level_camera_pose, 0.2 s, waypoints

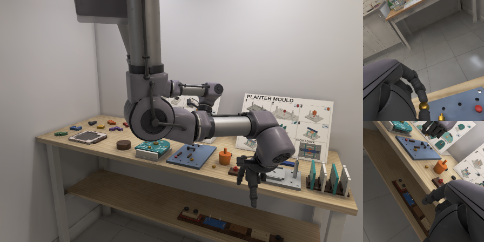R 211 426 692, -2 100 2, -6 -2 100, 71, tips 15 -12 123, 26 105 124, 5 43 74, -11 40 66, -27 38 59. L 64 410 1058, -15 99 7, 18 -4 98, 3, tips 16 -33 108, 22 -57 109, 5 -44 66, -12 -41 59, -28 -39 53. Base. Camera 511, 1 28 96, 100 -2 0
R553607423498600502494498600071t500500500i500500500m500500500r500500500l500500500 L516603515485599507518496598003t500500500i500500500m500500500r500500500l500500500 B500500500

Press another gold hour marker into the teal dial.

L516603515485599507518496598000t501497499i500502499r500499500 B500501501
